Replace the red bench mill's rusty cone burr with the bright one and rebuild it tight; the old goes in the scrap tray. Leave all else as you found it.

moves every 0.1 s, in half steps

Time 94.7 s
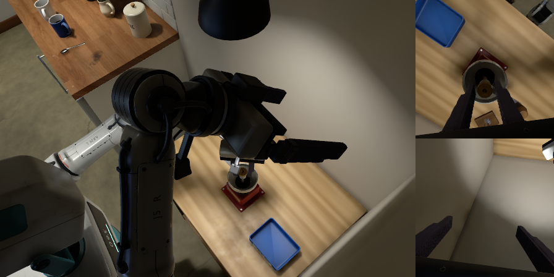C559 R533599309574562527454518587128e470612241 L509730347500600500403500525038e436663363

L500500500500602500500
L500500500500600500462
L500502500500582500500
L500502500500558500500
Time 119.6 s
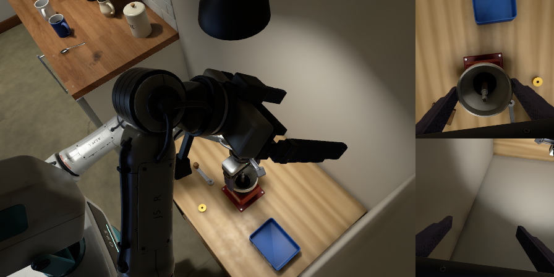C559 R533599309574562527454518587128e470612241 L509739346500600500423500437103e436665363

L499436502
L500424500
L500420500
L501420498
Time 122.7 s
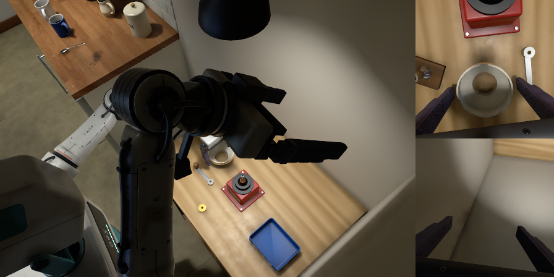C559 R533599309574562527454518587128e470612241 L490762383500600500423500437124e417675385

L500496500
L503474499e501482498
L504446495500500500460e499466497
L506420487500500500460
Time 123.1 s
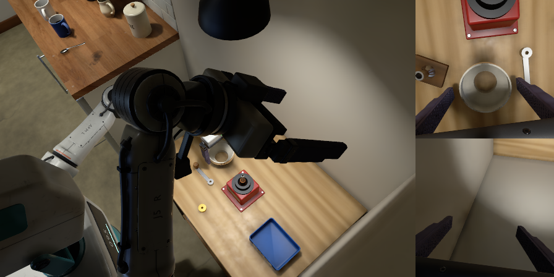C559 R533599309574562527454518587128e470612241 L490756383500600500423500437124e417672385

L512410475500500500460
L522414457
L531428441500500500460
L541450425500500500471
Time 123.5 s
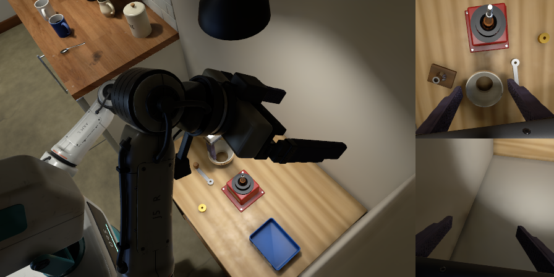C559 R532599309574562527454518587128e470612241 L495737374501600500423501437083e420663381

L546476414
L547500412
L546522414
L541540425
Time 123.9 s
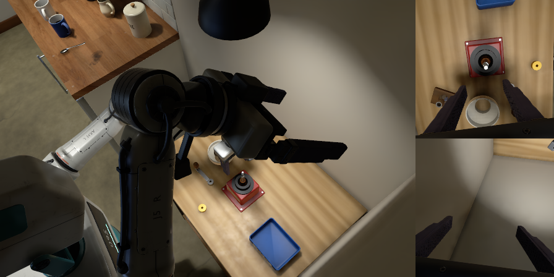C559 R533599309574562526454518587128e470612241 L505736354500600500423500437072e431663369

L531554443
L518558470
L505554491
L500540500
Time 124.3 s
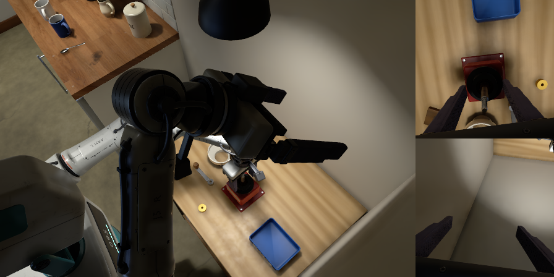C559 R533599309574562527454518587128e470612241 L509748346500600500423500437072e437670364

L499526502
L500512500
hold
hold
L499500502500500500460
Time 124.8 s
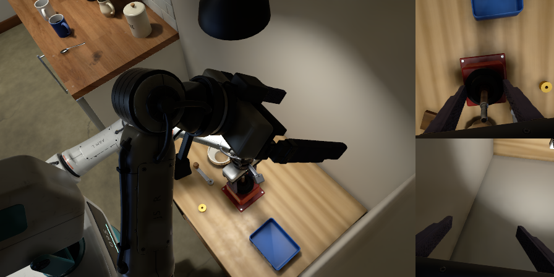C559 R533599309574562527454518587128e470612241 L509752346500600500423500437072e437672364

L500500500500500500460
L500500500500500500460
hold
L500500500500500500460
L500500500500500500490
L500500500500500500490
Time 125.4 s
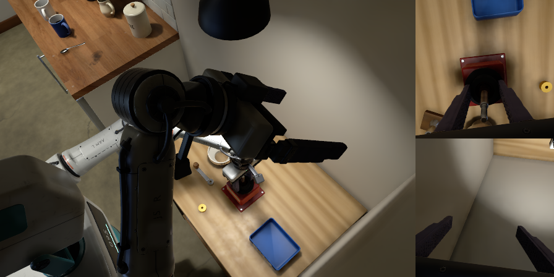C559 R533599309574562527454518587128e470612241 L509752346500600500423501437054e437672364

L500500500499500502490
hold
L500500500500500500500
hold
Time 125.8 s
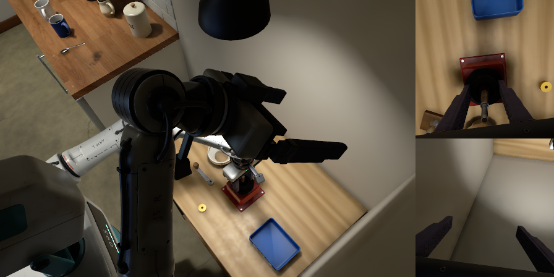C559 R533599309574562527454518587128e470612241 L509752346500600500423500437054e437672364

hold
hold
L500482500
L500464500e499476497
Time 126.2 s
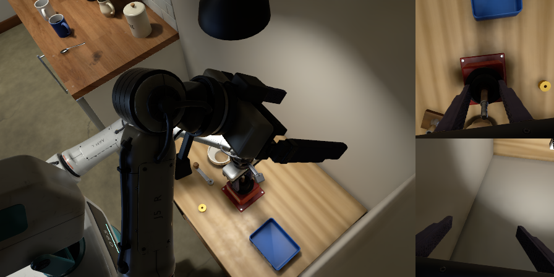C559 R533599309574562527454518587128e470612241 L509749346500600500423500437054e437671364

L502446501e495464496
L500436500e497466495
L500430500
L500432500
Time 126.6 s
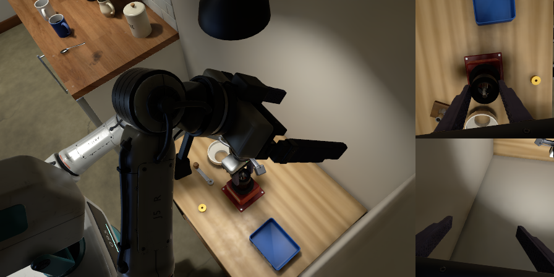C559 R533599309574562527454518587128e470612241 L509735347500600500423500437054e436664363

L500434500
L501434498
L501432498
L497438495
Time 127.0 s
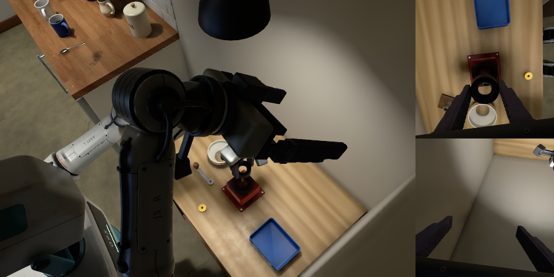C559 R533599309574562527454518587128e470612241 L509721346500600500423500437054e436658361

L490458472
L482484444
L478518430
L477546428
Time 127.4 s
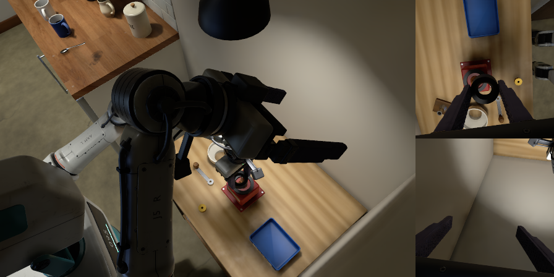C559 R533599309574562527454518587128e470612241 L505721334500600501423501437054e435654360

L480564433
L482568438
L483574442
L483578446
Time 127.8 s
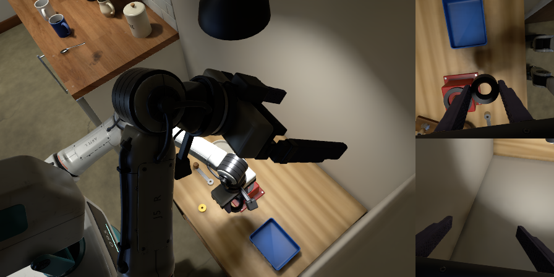C559 R533599309574562527454518587128e470612241 L501737321500600500423500437054e437659360

L485582453e514526488
L487584460
L489586467
L493586477
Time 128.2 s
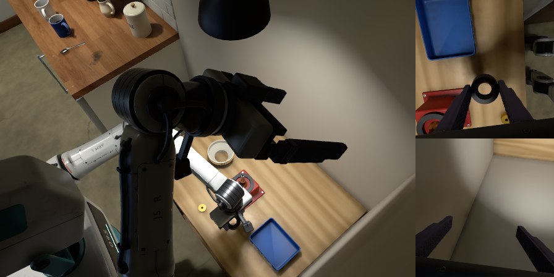C559 R533599309574562527454518587128e470612241 L499756312500600500423500437054e441667356

L496574486
L498560493
L501542498
L500528500
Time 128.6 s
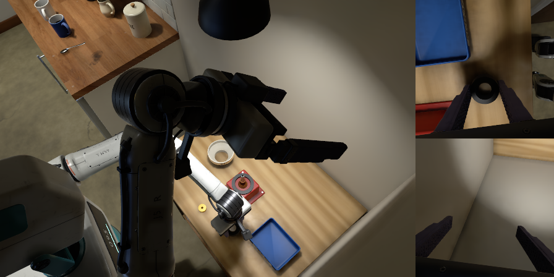C559 R533599309574562527454518587128e470612241 L498769311500600500423500437054e443674355

L500514500
hold
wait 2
L498500499500500500518
hold
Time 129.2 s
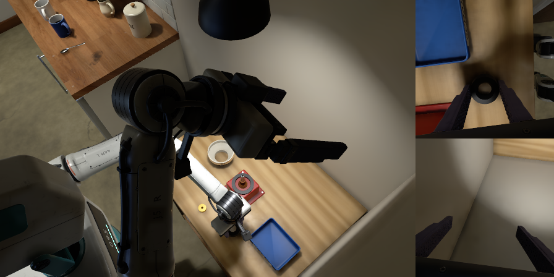C559 R533599309574562527454518587128e470612241 L498770311500600500423501437054e443675354

hold
hold
hold
hold
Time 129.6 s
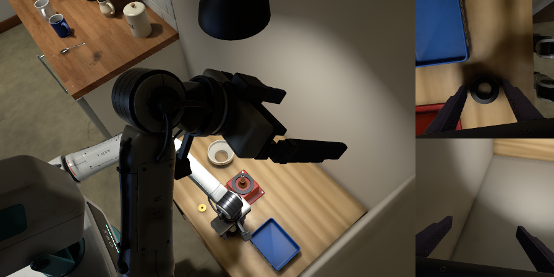C559 R533599309574562527454518587128e470612241 L498770311500600500423500437072e443675354

L501486503
L501462503
L502436507500500500466
L505416512
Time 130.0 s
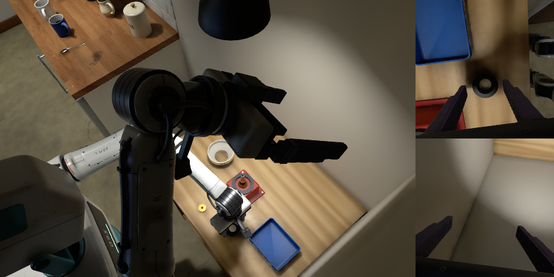C559 R533599309574562527454518587128e470612241 L498762312500600500423501437072e442671356

L507406519
L507404523
L508404528
L509406530
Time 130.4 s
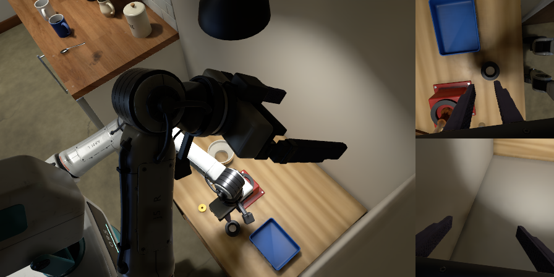C559 R533599309574562527454518587128e470612241 L500741317501600500423501437038e438661359

L512408535
L513410540
L513414544
L514416549
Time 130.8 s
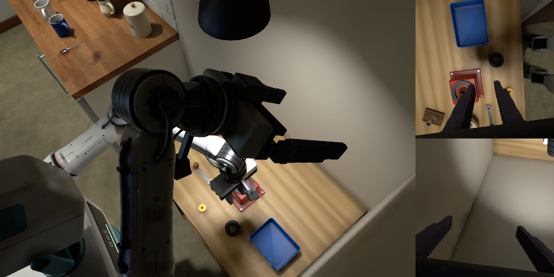C559 R533599309574562527454518587128e470612241 L503720325500600500423500437038e435653359

L517424558
L520438567
L520480567
L519534560
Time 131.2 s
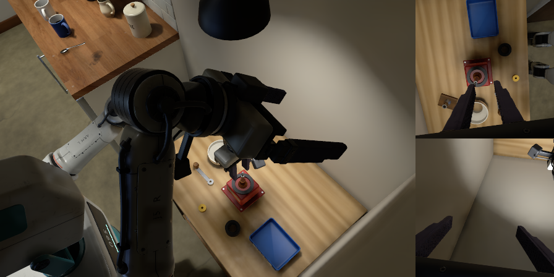C559 R532599309574562527454518587128e470612241 L507708339500600500423500437038e435651358

L515576547e503532516
L510592528
L504596514
L503594505
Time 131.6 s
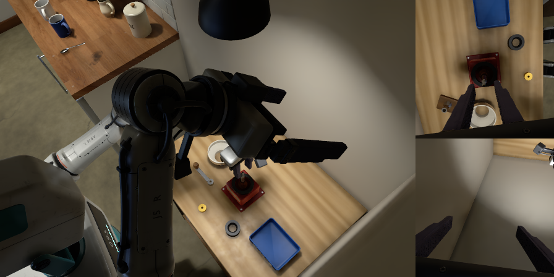C559 R533599309574562527454518587128e470612241 L509727346500600500423500437038e436659362

L501586503
L500572500
L500558500
L500546500
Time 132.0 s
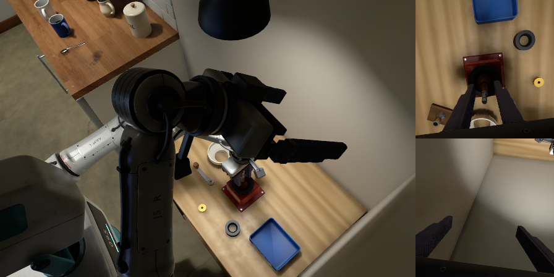C559 R533599309574562527454518587128e470612241 L509743346500600500423500437038e436667364

L500534500
L500524500
L500514500
hold
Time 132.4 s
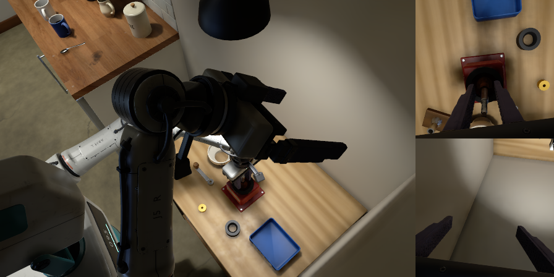C559 R533599309574562527454518587128e470612241 L509749347500600500423500437038e437670364

hold
L500500500500500500462
hold
hold
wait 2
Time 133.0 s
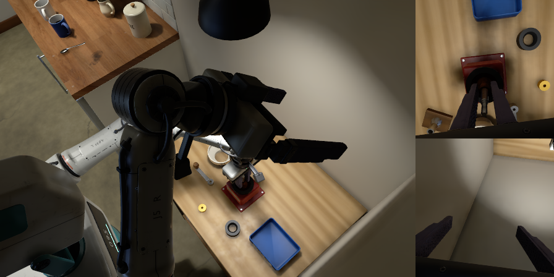C559 R533599309574562527454518587128e470612241 L509749347500600500423500437019e437670364

hold
hold
hold
L500482500
L500464500
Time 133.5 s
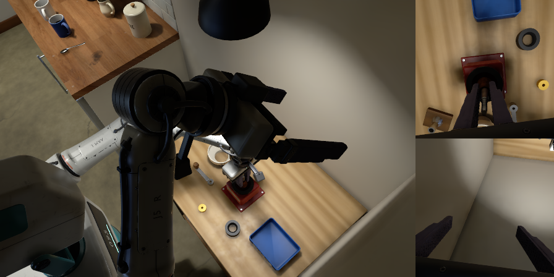C559 R533599309574562527454518587128e470612241 L509747347500600500423500437019e437670364

L500446500
L500438500
L500434500
L500436500
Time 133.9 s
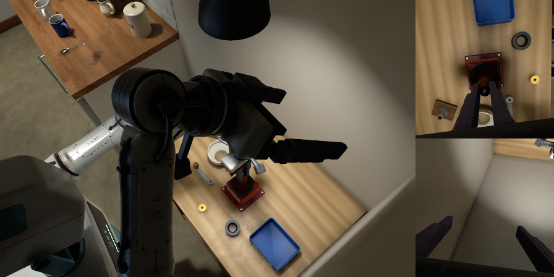C559 R533599309574562527454518587128e470612241 L509733347500600500423500437019e436663364

L501436498
L500436500
L500434500
L502440494500498500500
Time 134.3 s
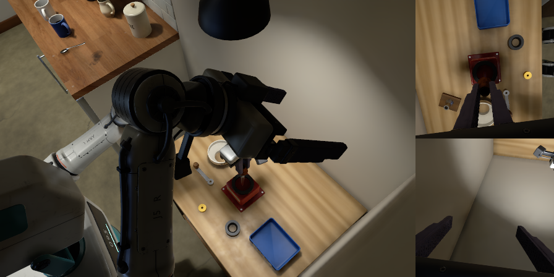C559 R533599309574562527454518587128e470612241 L509719346500600500423500436019e435657361

L511472466498488493500
L521506435498476487500e501488492
L525538422496470486500e506498489
L526558420494470486500e509512492
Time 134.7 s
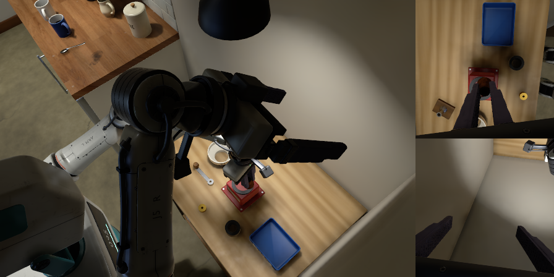C559 R532599309574562527454518587128e470612241 L514722333509600499436505423019e436655359

L523568421493470483500
L522570425493470483500
L524572426492470485500
L524572426492470485500
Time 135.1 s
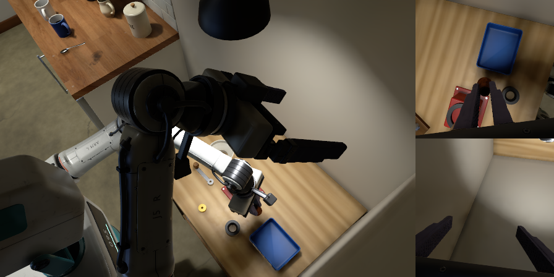C559 R532599309574562527454518587128e470612241 L519738316521598497456507411019e440660356

L523572428490470484500
L522570431488472484500
L519560441488472486500
L515546454488474486500
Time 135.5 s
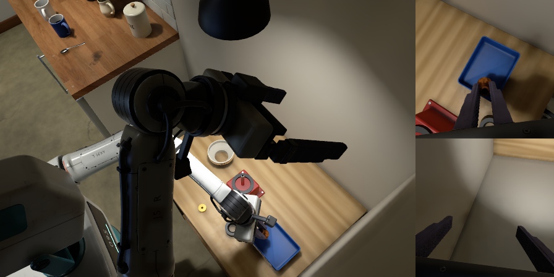C559 R533599309574562527454518587128e470612241 L523753301533594495477503403019e444666349

L508524475492484491500
hold
L500500500
hold
L500502500
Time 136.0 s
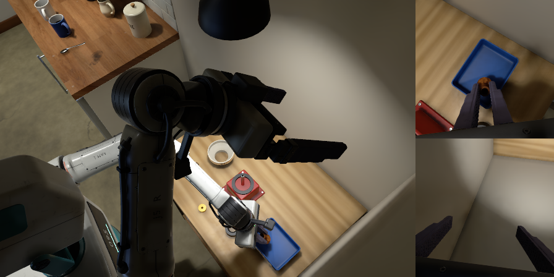C559 R533599309574562527454518587128e470612241 L524755300535593495481501402019e445667348

L500514500
L501530503
L502538501
L500536500
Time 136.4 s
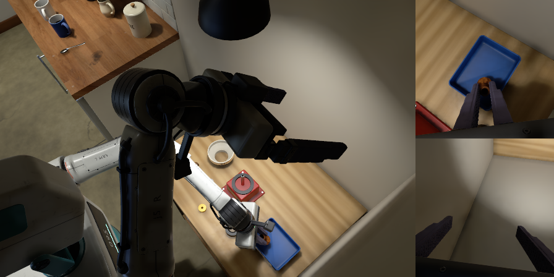C559 R533599309574562527454518587128e470612241 L524761300535593495481501402019e445671347

L500528500501498498500
L500518500
L500508500
L499502502
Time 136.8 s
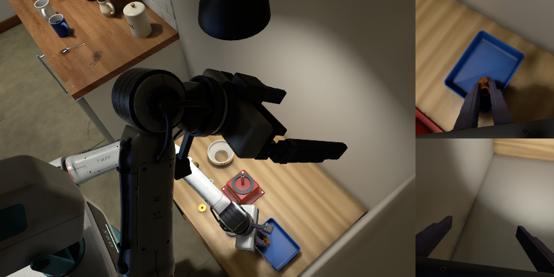C559 R533599309574562527454518587128e470612241 L524765300536593495482502402019e446673347

hold
hold
L500500500500500500519
hold
hold
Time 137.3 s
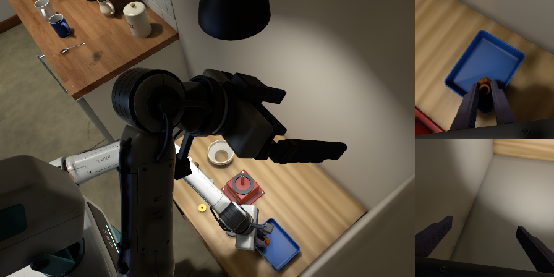C559 R533599309574562527454518587128e470612241 L524765300536593495482502402035e446673347

hold
L498498499
L500486500
L500470500
